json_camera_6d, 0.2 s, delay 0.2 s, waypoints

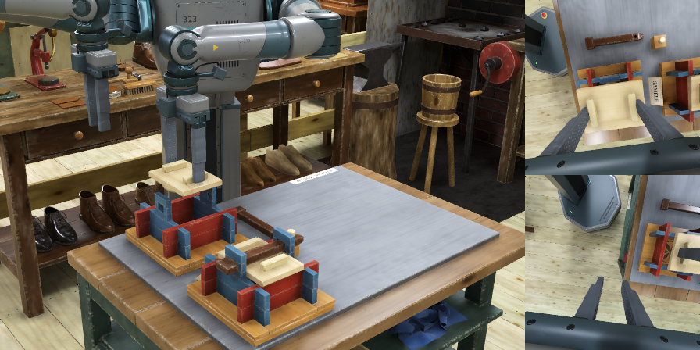R -359 -115 1543, -1 92 39, 62 31 -72, 36. L -162 -13 1461, -1 92 38, 62 31 -72, 93. Base. Camera 740, 1 -92 -38
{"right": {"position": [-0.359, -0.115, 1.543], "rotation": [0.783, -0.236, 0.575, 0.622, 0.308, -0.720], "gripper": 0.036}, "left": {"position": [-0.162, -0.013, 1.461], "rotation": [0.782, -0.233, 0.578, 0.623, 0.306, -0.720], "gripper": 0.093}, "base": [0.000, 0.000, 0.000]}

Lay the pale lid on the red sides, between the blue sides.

{"right": {"position": [-0.360, -0.115, 1.543], "rotation": [0.783, -0.233, 0.577, 0.622, 0.321, -0.715], "gripper": 0.036}, "left": {"position": [-0.161, 0.000, 1.466], "rotation": [0.783, -0.234, 0.577, 0.622, 0.303, -0.722], "gripper": 0.083}, "base": [-0.001, 0.000, 0.000]}
